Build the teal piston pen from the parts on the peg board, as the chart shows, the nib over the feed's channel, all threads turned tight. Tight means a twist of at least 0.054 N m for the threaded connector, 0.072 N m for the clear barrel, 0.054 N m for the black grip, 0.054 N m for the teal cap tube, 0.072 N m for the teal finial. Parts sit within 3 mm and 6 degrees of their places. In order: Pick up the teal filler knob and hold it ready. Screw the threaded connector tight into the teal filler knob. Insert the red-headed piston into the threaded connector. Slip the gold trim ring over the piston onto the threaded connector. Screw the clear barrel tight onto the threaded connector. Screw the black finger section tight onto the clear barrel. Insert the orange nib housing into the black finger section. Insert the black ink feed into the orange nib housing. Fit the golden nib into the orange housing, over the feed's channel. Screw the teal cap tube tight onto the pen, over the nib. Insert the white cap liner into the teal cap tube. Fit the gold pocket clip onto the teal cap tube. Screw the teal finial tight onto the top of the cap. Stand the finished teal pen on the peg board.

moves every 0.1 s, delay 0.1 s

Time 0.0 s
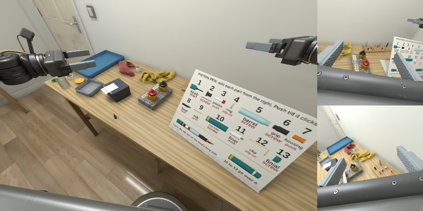C547 R587541362458522588591507541110e650568273 L440554361585509552553494415110e354583281 E507547

hold
R500498500 L500498500
R500494500e500495500 L500494500e500495500
R500489500e500489500 L500489500e500489500
R500484499e500484499 L500484500e500483499
R500479499e500479499 L500480499e500479499
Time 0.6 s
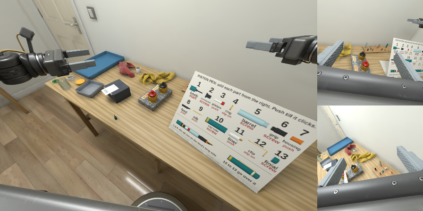C547 R587541362458522588591507541110e650569273 L440553361585509552553494415110e354583281 E507547

R500475500e500475501 L500475499e500476500
R500472500e500473502 L500472500e500474503
R500474500e500476502 L500474501e500476502
R500478500e500478501 L500477500e500478500
R500479500e500479500 L500479500e500479499
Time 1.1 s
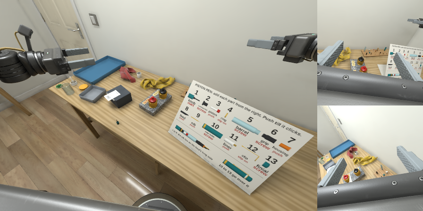C547 R587540362458522588591507541110e649567273 L440552361585509552553494415110e354582281 E507547

R500476500e500477500 L500477500e500477500
R500477500e500477500 L500477500e500477500
R500477500e500477500 L500477499e500477500
R500478499e500478500 L500478500e500478500
R500478499e500478500 L500478500e500478500
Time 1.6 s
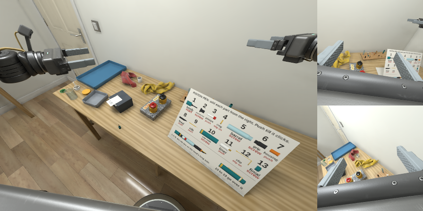C547 R588540362458522588591507541110e649567273 L440552361585509552553494415110e354582281 E507547

R500479500e500479500 L500479500e500479500
R500479500e500479500 L500479500e500479500
R500480500e500480500 L500480500e500480500
R500481500e500481499 L500481500e500481499
R500479500e500479499 L500479499e500479499
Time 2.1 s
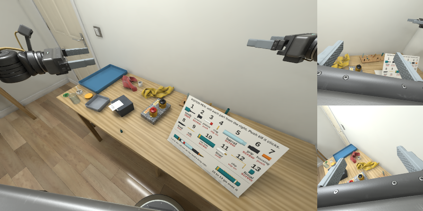C547 R587540362458522588591507541110e649567273 L440552361585509552553494415110e354582281 E507547

R500477500e500477500 L500477499e500478500
R500479499e500479500 L500479500e500479500
R500482499e500481499 L500482500e500481499
R500485500e501484497 L500486500e500483498
R500491501e501489498 L500490500e500489498
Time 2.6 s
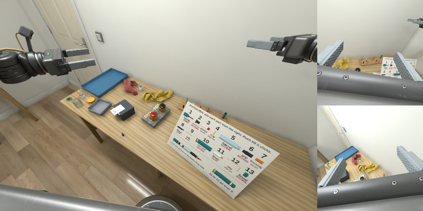C547 R587541362458522588591507541110e650568273 L440553361585509552553494415110e354582281 E507547

R500497500e500496499
hold
hold
hold
hold
B500500504
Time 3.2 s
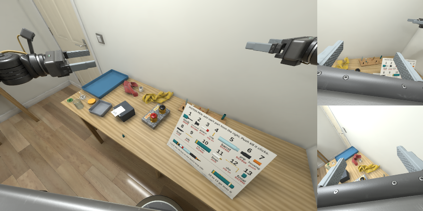C547 R587542362458522588591507541110e650568273 L440554361585509552553494415110e354583280 E507547

B500500514
R500499500 B500500530
R498499501 L498500500 B500500546
L496500499 B500500558
R496499501 B500500566
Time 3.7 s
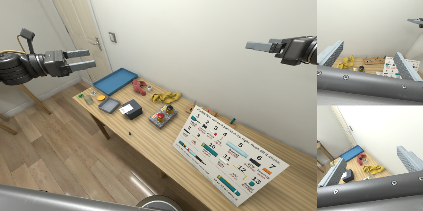C547 R587542362458522588591507541110e650568269 L440554361585509553553494415110e355583284 E507547

B500500570
B500500571
R501500499 L501499499 B500500569
B500500561
B500500551
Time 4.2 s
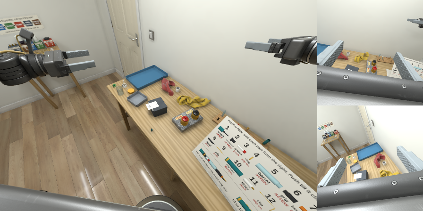C547 R587542363458522588591507541110e649568273 L440554361585509552553494415110e354583280 E507547

B500500537
R502500499 L502500500 B500500523
R504500498 L503499500
L504499501
hold
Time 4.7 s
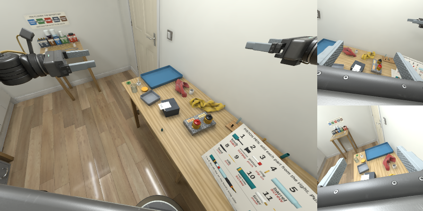C547 R587541362458522588591507541110e650568273 L440554361585509552553494415110e354583280 E507547

hold
hold
hold
hold
hold
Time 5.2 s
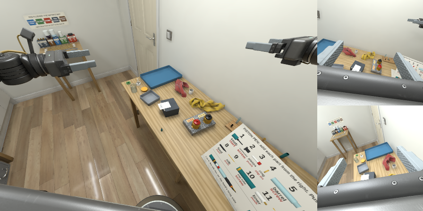C547 R587542362458522588591507541110e650568273 L440554361585509552553494415110e354583281 E507547

E499500
E486500
E459501
E428502
E408503
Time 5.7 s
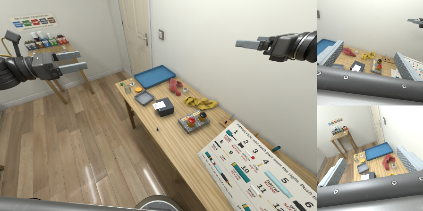C547 R569541373447522582584507553110e643568292 L423554352577509563564494423110e349583260 E500547

E409503
E432502
hold
hold
hold
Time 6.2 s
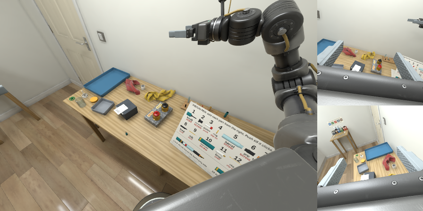C548 R520541387423522560563507578110e616568335 L389553320552509585585494448110e348583209 E481548

hold
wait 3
R499500500
R496502500
R490506501499499500500
R482511501498498501500e493502504
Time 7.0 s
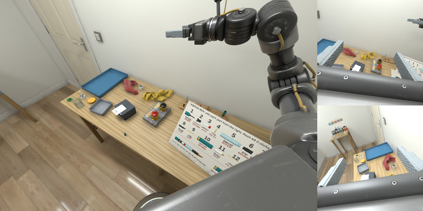C548 R517542387422522559562507578110e613569337 L388553319551509585586494449110e348583208 E480548

R475516501497498501500e489501506
R470520501496498501500e486504508
R463524500495497501500e482506510
R457529498494497501500e479507511
R453534495494498501500e476507511
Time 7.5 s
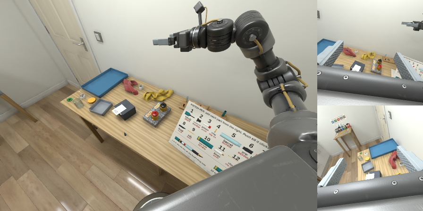C548 R501552388419525554558514580110e605571342 L388553319551509585586494449110e348582208 E480548

R450540492494498501500e473508511
R448544488493498500500e471509511
R448548484493498499500e470507511
R448553480493498498500e467508510
R450559476493499497500e465509509
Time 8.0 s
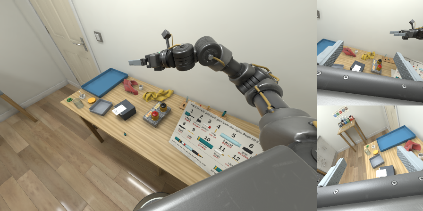C548 R476573383418530548555523580110e592574347 L388553319551509586586494449110e349583208 E480548

R454561473494499496500e464508507
R459564469495500495500e464507506
R465565467496500494500e463507504
R472565466496501493500e463506503
R480563467498501492500e465504502
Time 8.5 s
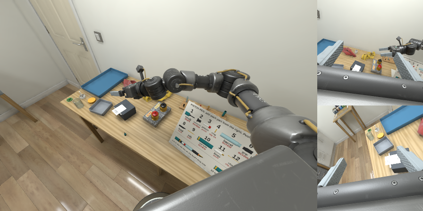C548 R451609367421543543557527578110e569579350 L388554319551509586586494449110e349583208 E480548

R487562468499501492500e466502501
R493558471501501492500e467503499
R499553475502502492500e469503498
R504549478502502493500e471502497
R508544482503501493500e474500497
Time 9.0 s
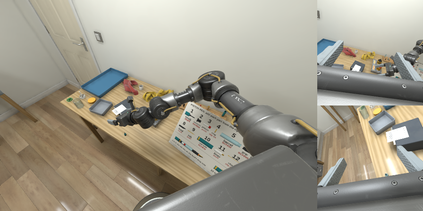C548 R446638353428553545562519576110e555581350 L388553319551509585586494449110e349583208 E480548

R510538486504501493500e476500497
R511532490504501494500e479500497
R511526493504501495500e482499497
R511521495504501496500e486499497
R510517497504500497500e488500497
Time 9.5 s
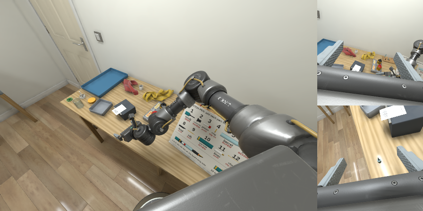C548 R451657346435557550565507576110e542581349 L388553319551509585586494449110e349582208 E480548

R508512498503500497500e491500498
R506508499e495499499
R503504499501500499500
hold
hold
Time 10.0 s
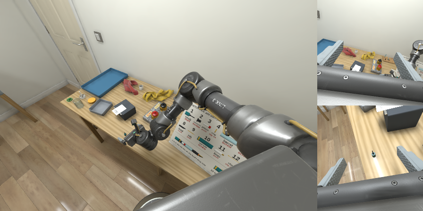C548 R455663345438557553565500576110e538581347 L388553319551509585586494449110e349583208 E480548

R499502501500500500460
R496512503500500500460e504516496
R493524506500500500460e507530491
R493528507500500500460e506534488
R493525507500500500460e504529488
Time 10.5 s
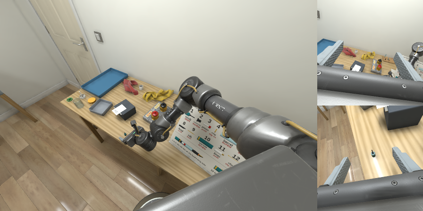C548 R453670347438557554565500576078e540591344 L388553319551509585586494449110e349582208 E480548

R495515504500500500460
R499505501500500500468
R500500499
hold
R499501501
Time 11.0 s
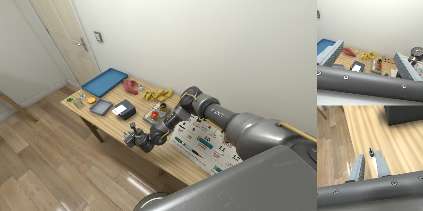C548 R451675348438558554565500576024e540595342 L388554319551509585586494449110e349583208 E480548

R495503505e502508497
R491506508e503514494
R490509510e499513493
R489509510
R491508507
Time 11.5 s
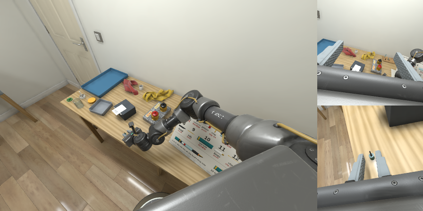C548 R447678352438557554565500576024e539600340 L388553319551509585586494449110e349583208 E480548

R494506505
R497503503
hold
hold
R500499500500500500476
hold
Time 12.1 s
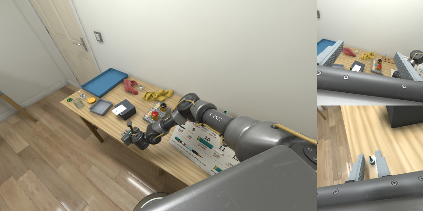C548 R445680353438558554565500576024e538601339 L388553319551509585586494449110e349583208 E480548

R500500500
hold
hold
hold
hold
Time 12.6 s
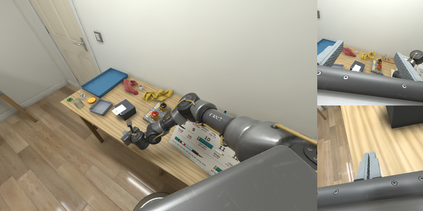C548 R445680354438557554565500576002e538601339 L388553319551509585586494449110e349583208 E480548

hold
R500490500
R500478500
R500466500
R501457500
R501453500
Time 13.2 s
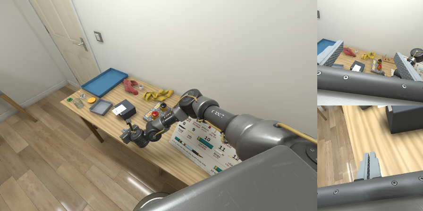C548 R445672353438558554565500576002e540596342 L388554319551509585586494449110e349583208 E480548

R500451501
R499453500
R500456500
R500466500
R500476501
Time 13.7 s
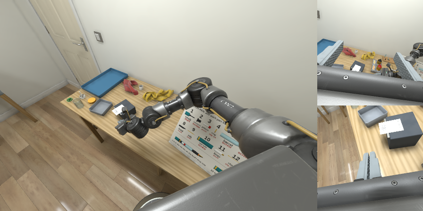C548 R445647353438558554565500576002e547586348 L388554319551509585586494449110e349583208 E480548

R500488501
hold
hold
hold
B504500500
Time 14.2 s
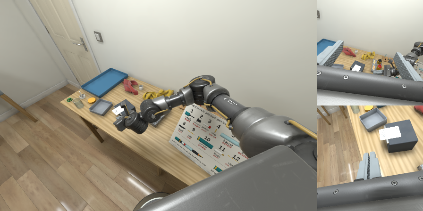C548 R445641354438557554565500576002e547584348 L388554319551509585586494449110e349583208 E480548

B516500500
B532500500
B545500500
B551500500
B551500500
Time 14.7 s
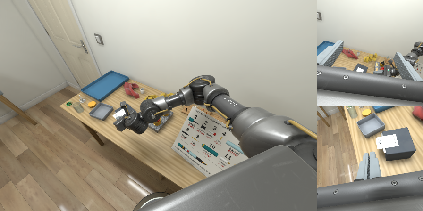C548 R445641353438558554565500576002e547584348 L388554319551509586586494449110e349583207 E480548

B544500500
B530500500
B513500500
hold
hold
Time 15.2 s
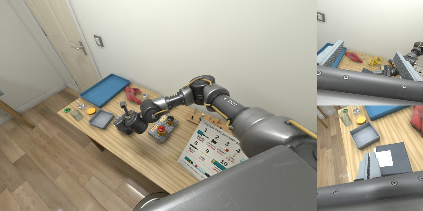C548 R445641353438558553565500576002e548584348 L388554319551509585586494449110e349583207 E480548

hold
hold
hold
hold
hold
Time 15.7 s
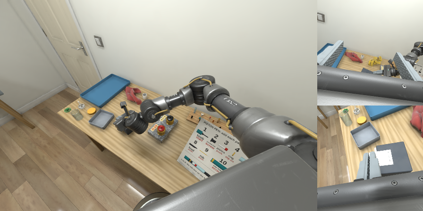C548 R445641353438558554565500576002e548584348 L388554319551509585586494449110e349582207 E480548

hold
hold
hold
R509499505 L508506505500501500460
R520498509500499500500 L517513508500501500460
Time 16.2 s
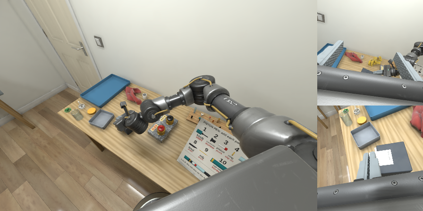C548 R446641354438558554566500576002e549584349 L389554320551509585586494449110e349583208 E480548

R532496514500498500500 L530520513501502500460
R541495518500498500500 L539526517
R545495520500498500500 L543530519501502500460
R546496521500498500500 L543531519501503500460
R545495520500498500500 L542531519502503500500
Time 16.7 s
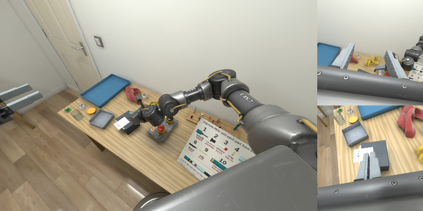C548 R464639362437558552563500578002e566579351 L406567327554508584584494446058e353594218 E480548

R544494519500498500500e549487494 L541531519502503500500
R545494520500498500500e548484492 L542532518501503500500
R546495520500497500500 L543532519501503500500
R546495520 L543531519
R545495520500498500500 L542531519501502500500
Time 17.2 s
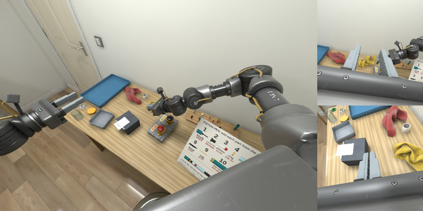C548 R491636374435558549560500580002e598571345 L431585339559505581581496441040e369615235 E480548

R543495520500498500500 L541531519501503500500
R540495518500498500500 L542532518501503500500
R530496514e523490488 L541531518501502500500
R520498509500499500500e513492493 L542532518501502500500
R509499504 L541531519501503500500
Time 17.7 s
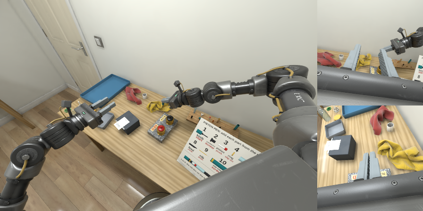C548 R509633382433558547557500582002e613566338 L453602349563503578578497437040e389629244 E480548

L541532519501503500500
L541531519501502500500
L542532519501502500500e540513513
R500500500 L542531519501503500500e538510514
L542531518501503500500
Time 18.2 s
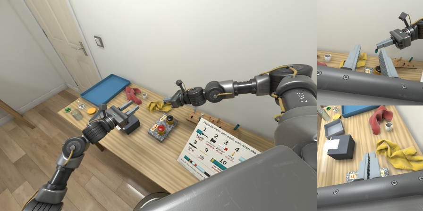C548 R510633382433558547557500582002e613566338 L476619359567502574574499433040e409636252 E480548

L541531519501502500500
L540530519501502500500
L541530521501502500500
L540529522500502500500e526490527
L532523520e517486527
